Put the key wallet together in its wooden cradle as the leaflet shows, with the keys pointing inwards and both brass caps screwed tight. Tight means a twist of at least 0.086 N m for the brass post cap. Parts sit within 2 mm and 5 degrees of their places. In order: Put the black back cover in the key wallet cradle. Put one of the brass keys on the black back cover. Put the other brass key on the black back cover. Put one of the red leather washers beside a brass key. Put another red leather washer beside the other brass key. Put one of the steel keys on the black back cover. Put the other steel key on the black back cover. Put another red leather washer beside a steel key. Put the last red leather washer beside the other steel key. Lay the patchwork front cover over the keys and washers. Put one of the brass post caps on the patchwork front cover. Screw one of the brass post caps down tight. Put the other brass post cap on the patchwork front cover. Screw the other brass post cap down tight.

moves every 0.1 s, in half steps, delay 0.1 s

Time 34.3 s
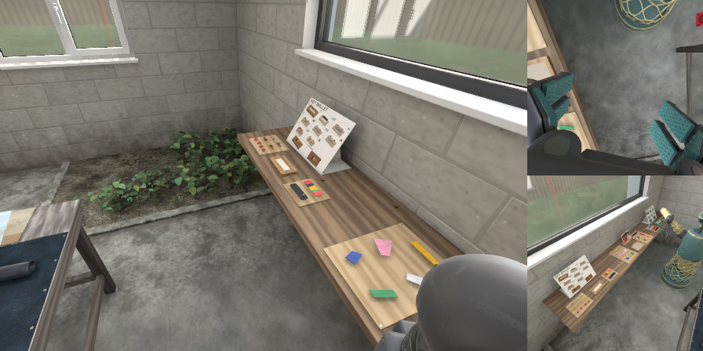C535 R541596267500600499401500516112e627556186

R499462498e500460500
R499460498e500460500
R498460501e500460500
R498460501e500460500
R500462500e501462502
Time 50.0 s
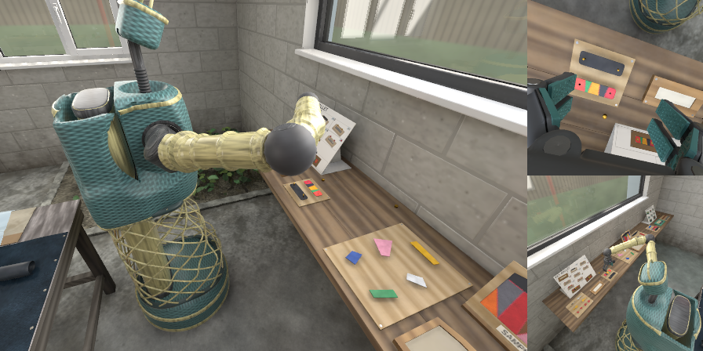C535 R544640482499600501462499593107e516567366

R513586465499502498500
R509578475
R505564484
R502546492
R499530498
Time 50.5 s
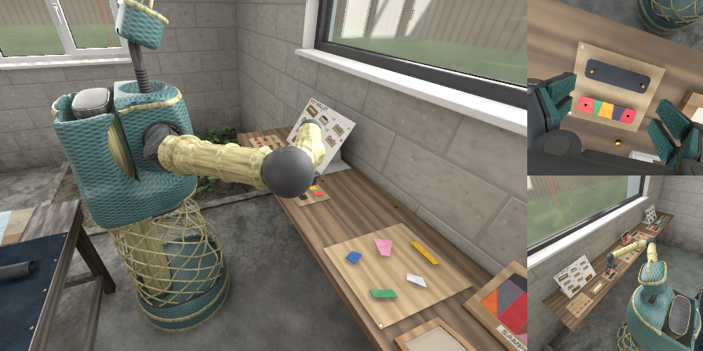C535 R547661475500600500463500593107e516575363

R498512501
R498502501
hold
hold
R497504502
R495512503
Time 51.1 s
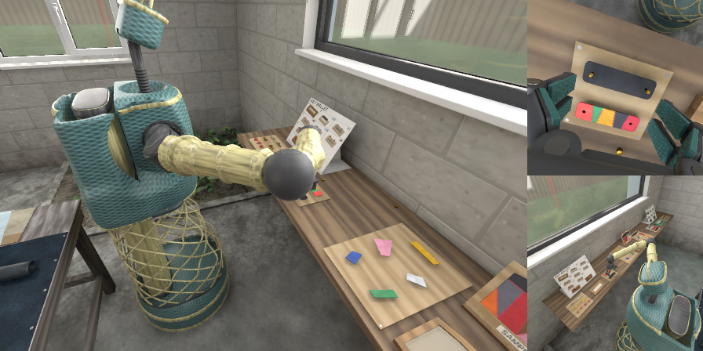C535 R547664475500600500463500593107e516576363

R494522501500502500500
R494526501
R497528502
R498526501
R498520501
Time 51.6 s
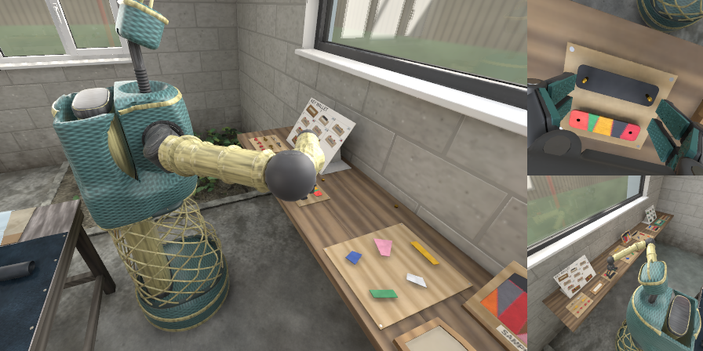C535 R545670475500600500464500593107e518577364

R500512500
hold
hold
R498498501500500500483
hold
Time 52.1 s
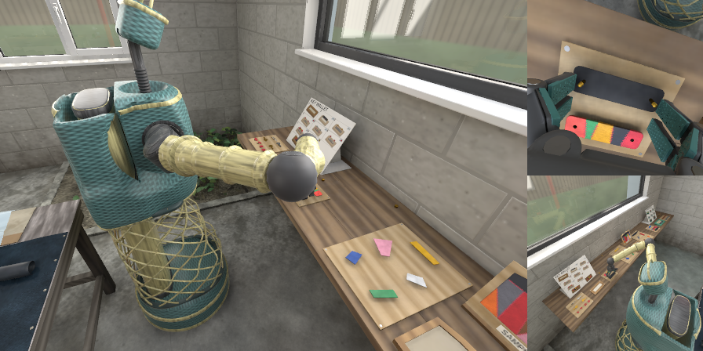C535 R546673475500600500464500593107e518578364

hold
hold
hold
R498500501500500500493
R498500501500500500504
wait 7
R500490500
R498478501e495504491
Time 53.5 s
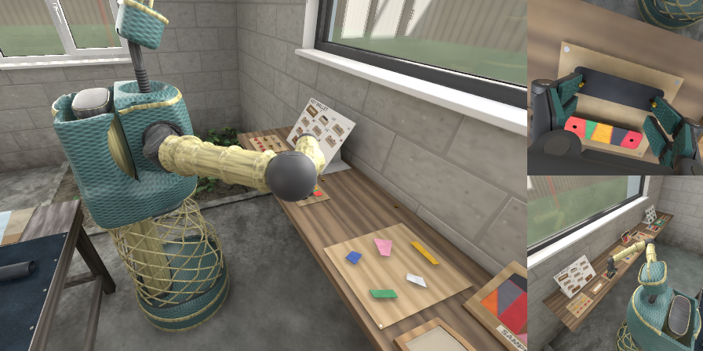C535 R545673475500600500464500593096e518578364

R499466503e494498494
R497460504
R495462516
R492472534
R487482555
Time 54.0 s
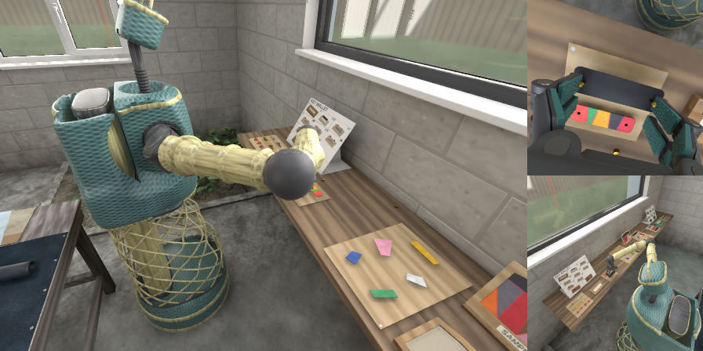C535 R544663478500600500464500593096e518575366

R482488574
R479494590
R477498602
R474500606
R472500607e540482601
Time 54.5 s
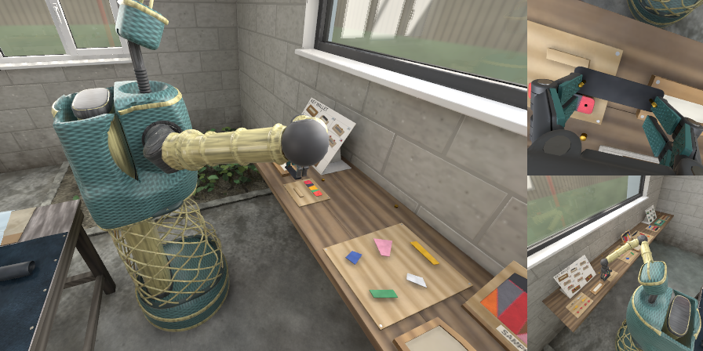C535 R539662503500600499464501593096e529565390

R474498606
R475500603
R476504593
R479510578
R487518555
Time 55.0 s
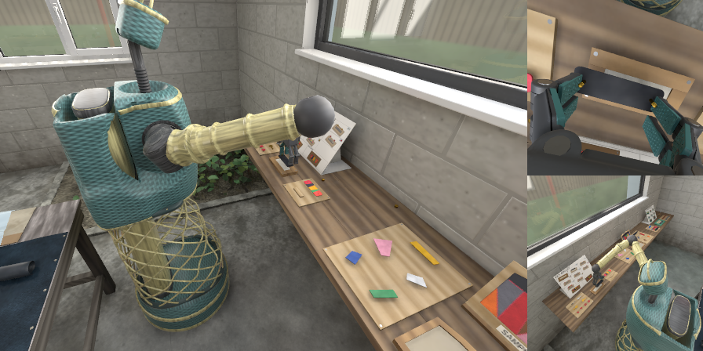C535 R533663529500600499464501593096e537561418

R493522536503498501500
R496518518
R498512505
hold
hold
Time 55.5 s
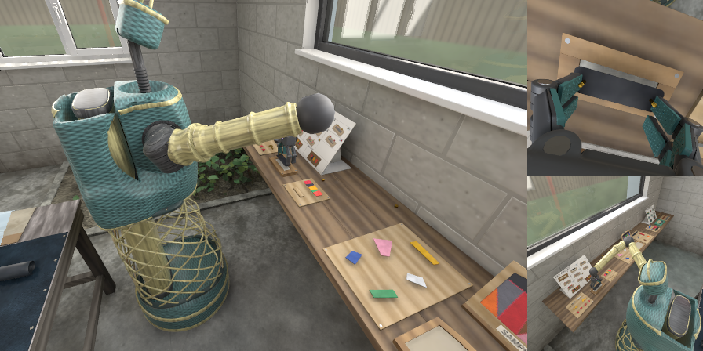C535 R532667534500600500463500593096e538563423

hold
R498510497500502500500
R497518495
R497520495
R499514498
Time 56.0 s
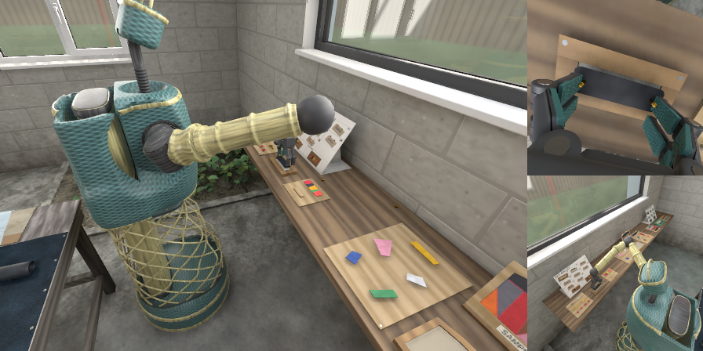C535 R531670533500600500464500593096e539565423

R498510501
R498506501
R500504500
R500502500
R500502500
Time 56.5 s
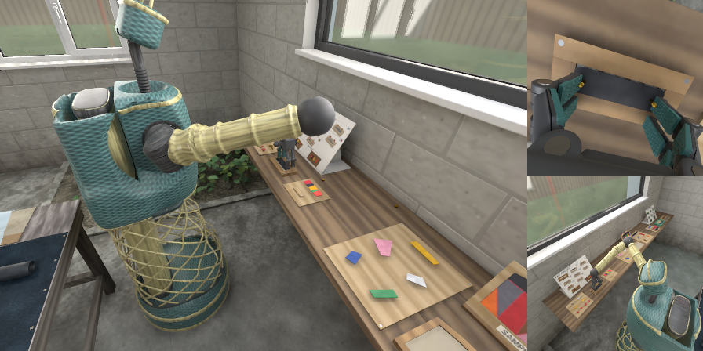C535 R531672533500600500464500593096e539565423

R498502501
R500502500
R500502500
hold
R500502500
hold
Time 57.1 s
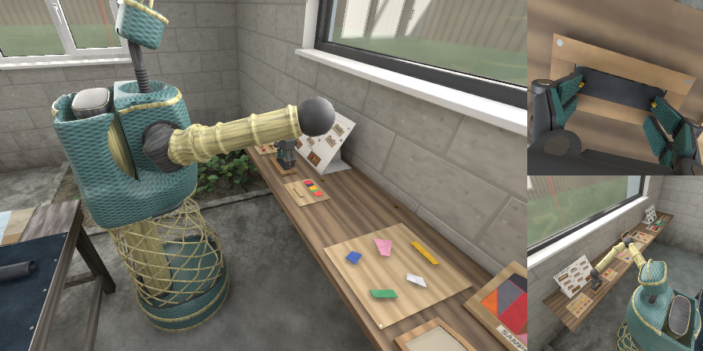C535 R531672533500600500464500593096e539566424

hold
R500500500500500500510
hold
hold
R498500501
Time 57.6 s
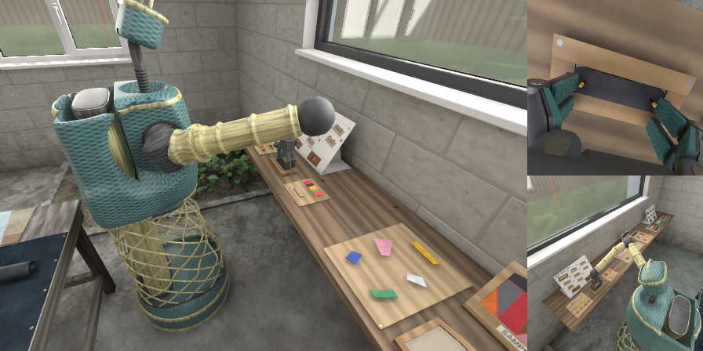C535 R531673533500600500464500593106e539566424

R498494501
R498486501
R498474501
R500462500
R497458506501506502460
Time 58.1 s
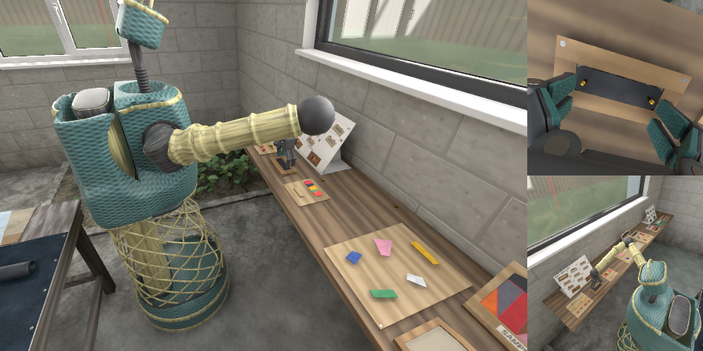C535 R531669533500600500464500593106e538563423

R492464518504516503460
R484472534506528503460
R477480549510542506460
R470488565512554509468
R468494575513564511500
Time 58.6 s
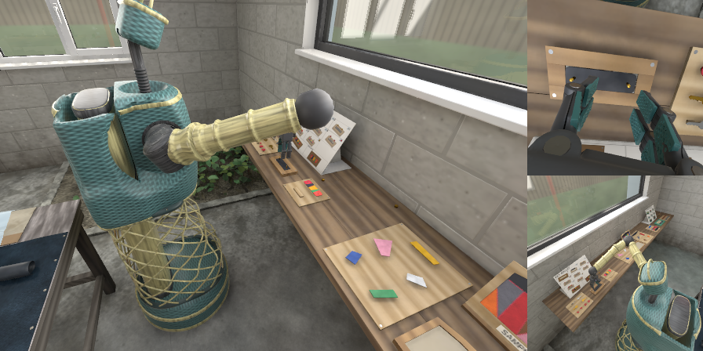C535 R527661541497600507490493599039e538560428

R467498580514568513500
R466496583516568516500
R468496582517568518500
R471496580513568520500
R473496579513568523500
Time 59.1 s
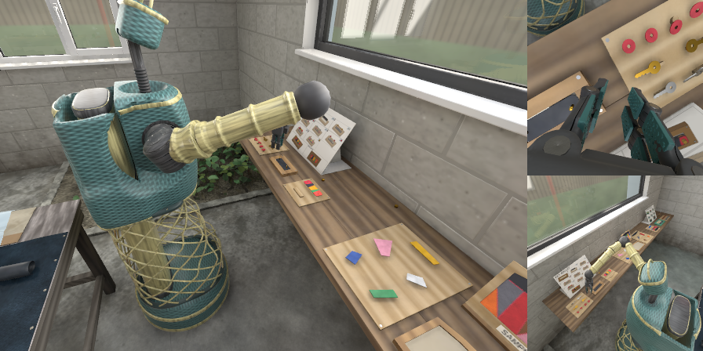C535 R519660563492597522553485583033e538558442

R473496579515568526500
R475498571512564525500
R480502559509554525500
R485506547509542520500
R489510534506528515500
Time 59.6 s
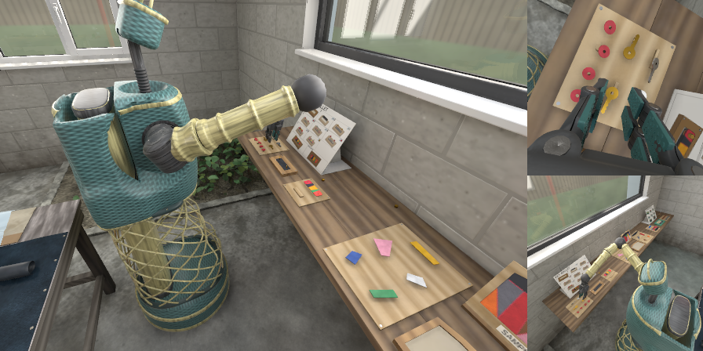C535 R513659582488592537592497539033e537557454

R494510517504516507500
R497508506502506503500
R498506501
hold
hold
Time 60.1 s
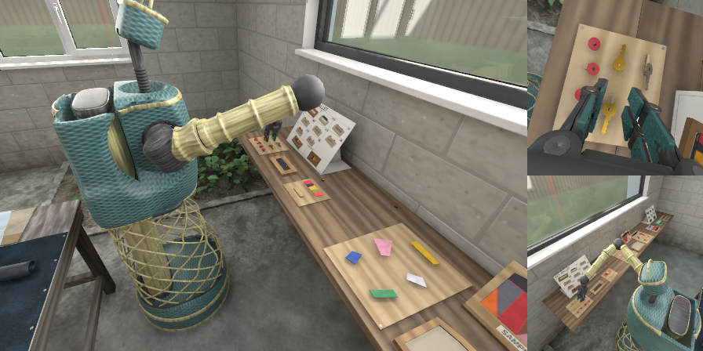C535 R511662586487591540596501529033e537558456

hold
R500504500
R502512499
R502520499
R500526500
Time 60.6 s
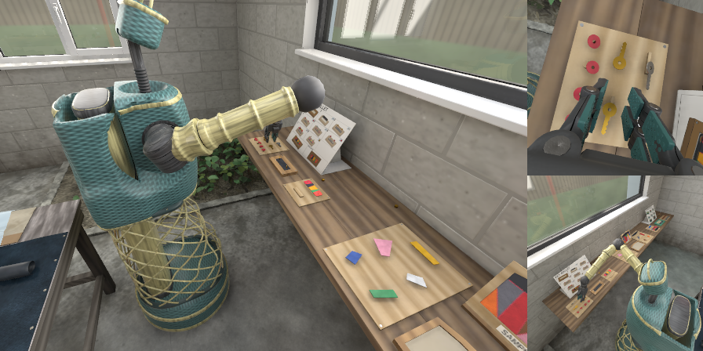C535 R512664586486591540596501530033e537559456

R500528500
R500526500500502500500
R500518500
R497512499
hold
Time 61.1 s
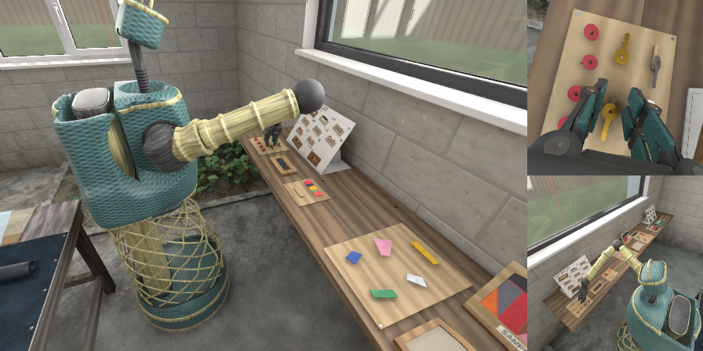C535 R511670586487591540596501529033e538562458

R500502500
hold
R500500500500500500486
hold
hold
hold
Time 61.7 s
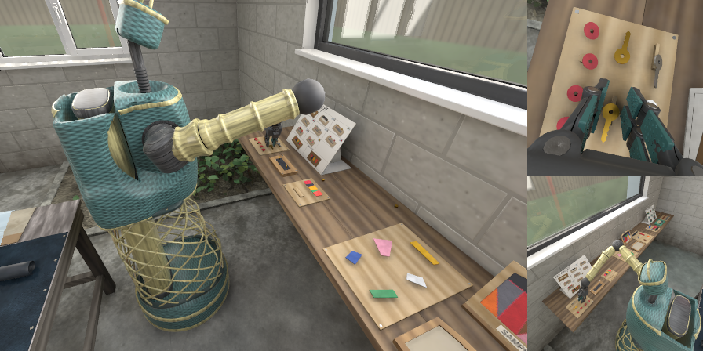C535 R512671586487591540596501529023e538562458

hold
R500498500500500500494
hold
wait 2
R500490500
R500478500
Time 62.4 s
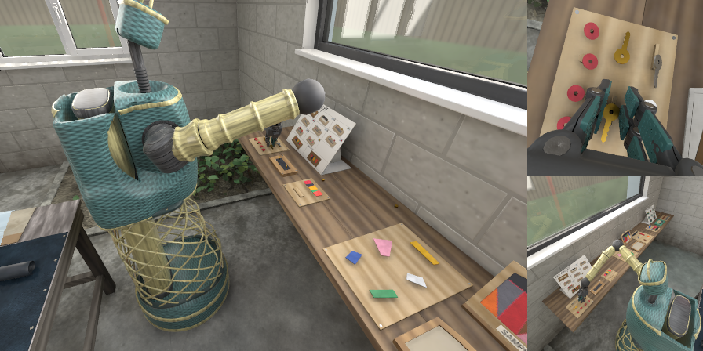C535 R512670586487591540596501529023e538562458

R499466498
R499458498
R502456487
R506460474500498500500
R511468455
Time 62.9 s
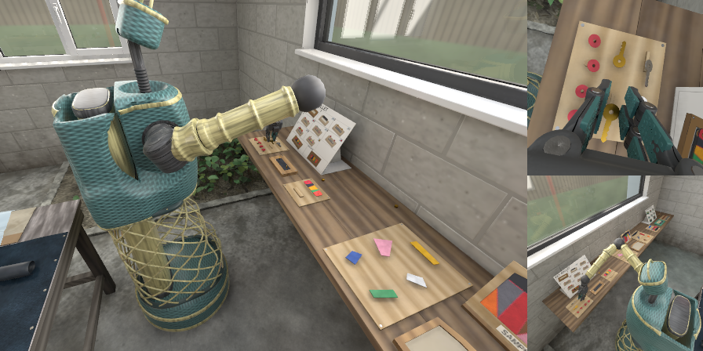C535 R512660584487591540596501529023e537558454

R518480437500496500500
R522490424500496500500
R523496414498496501500
R523500409498494501500
R524502411
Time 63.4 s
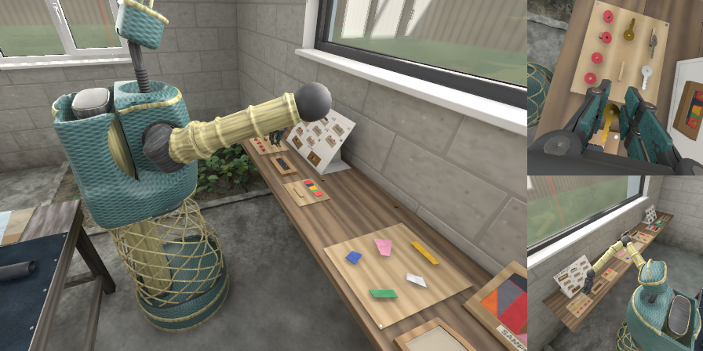C535 R518656561485590540594501533023e537559428

R521504422500496500500
R517506436497496499500
R513508454497496499500
R509510470
R503510485
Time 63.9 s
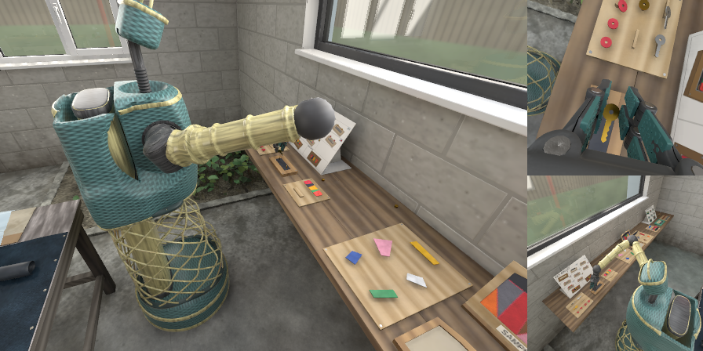C535 R522658545484591540593501536023e536563411

R500506496
hold
R499502503
hold
R500500500
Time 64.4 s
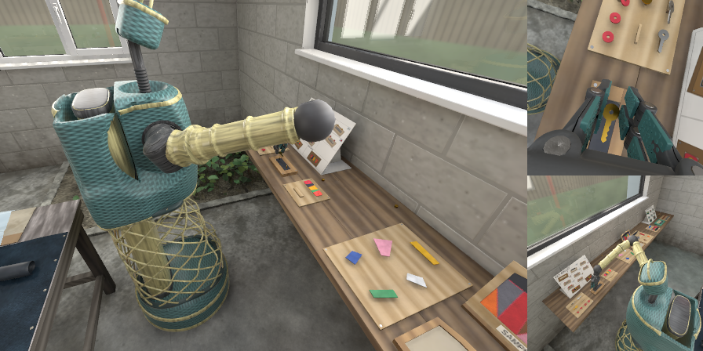C535 R522659545484591539593501536023e536564411

R500500500
R500510500
R498522501500498500500
R499524503
R501520502
R500516500
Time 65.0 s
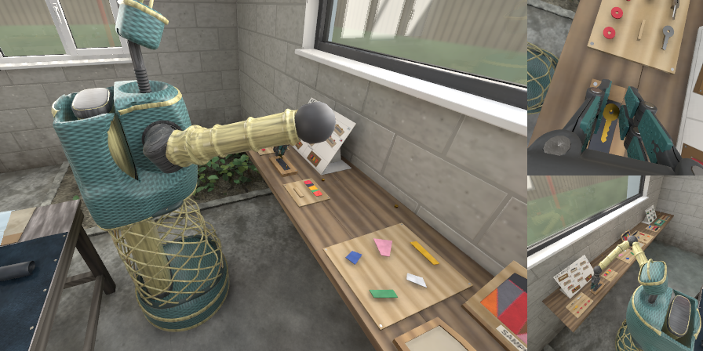C535 R522663545484591539593501537023e537566412

R498512501
R498510501
R500508500
R500504500
R500502500
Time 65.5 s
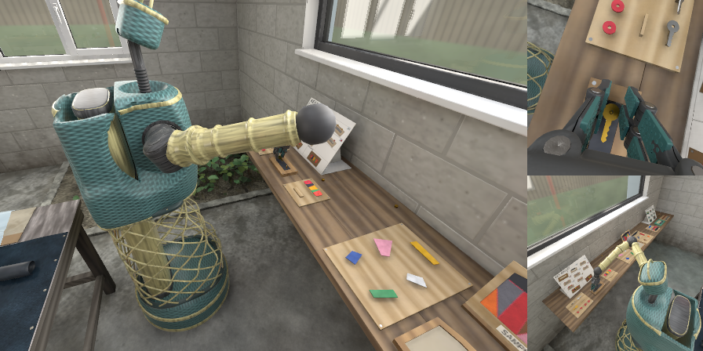C535 R522666545484591539593501537023e537567412

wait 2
R500500500
hold
R498502501
R498502501
R500502500
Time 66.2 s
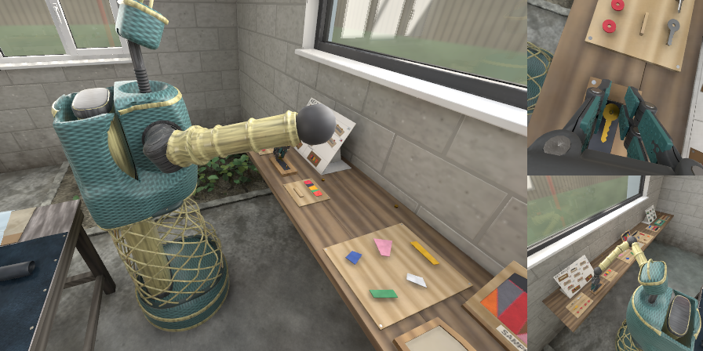C535 R522667545484591539593501537023e538567413

R500502500
hold
hold
hold
R500502500
R500506500
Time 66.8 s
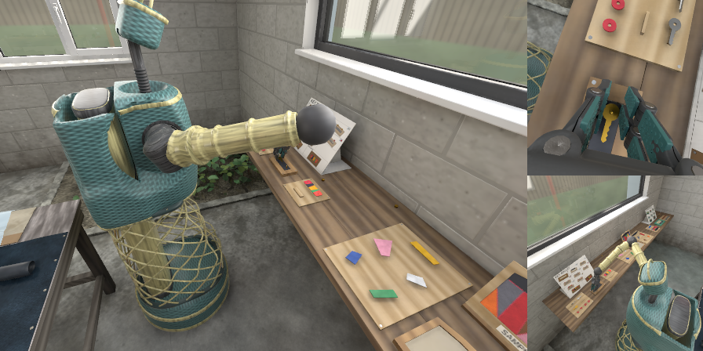C535 R522667545484591539593501537023e538567413

R498506501
R498504501
hold
R500500500500500500510
R500500500500500500508
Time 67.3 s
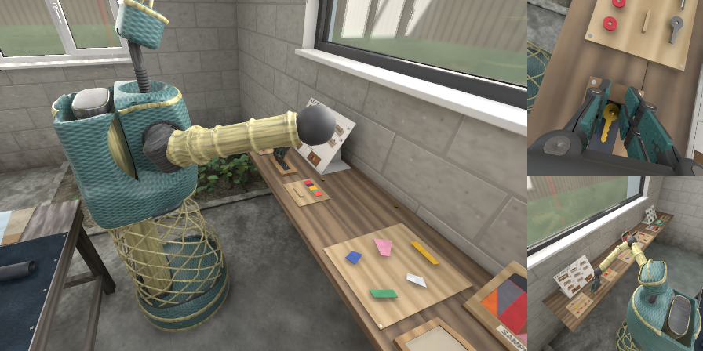C535 R522668545484591539593501537024e538568413

hold
hold
R500498500
R500490500
R500478500
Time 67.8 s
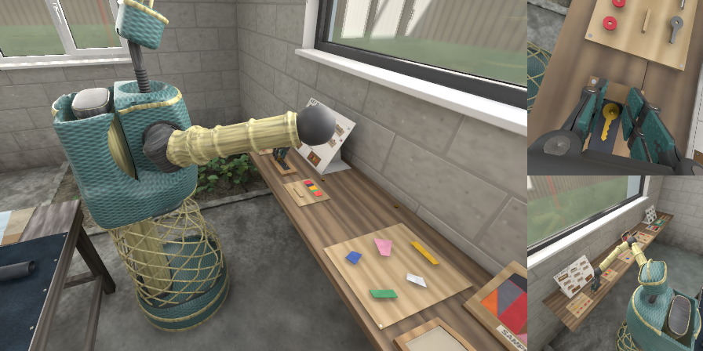C535 R522668545484591539593501537032e538567413

R498466501
R497460504500502500500
R497462511495510503500
R497470523491522505500
R495480537485536506500
